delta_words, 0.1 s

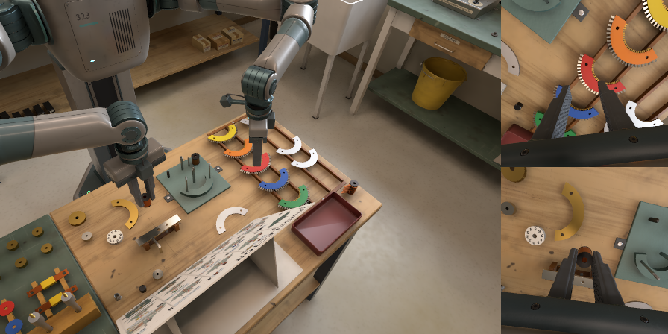R -212 734 505, 0 100 -1, 69 1 72, 23. L 82 731 676, 8 100 0, 1 0 100, 44. Base. Camera 821, 7 76 65, 100 -9 0

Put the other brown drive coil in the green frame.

R right 20 down 2 away 84 tipaway 1 cw 3 close 8 L right 86 up 2 near 14 cw 2 tipright 4 B500500500
